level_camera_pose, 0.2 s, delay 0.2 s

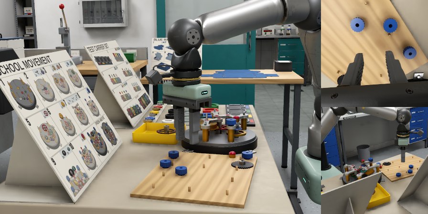R 54 257 963, 1 100 0, -64 0 77, 34. Base. Camera 337, 0 19 98, 100 2 0
R514564491501600500436500577034 B500500500

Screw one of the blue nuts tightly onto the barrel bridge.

R509572479500600500459500591034
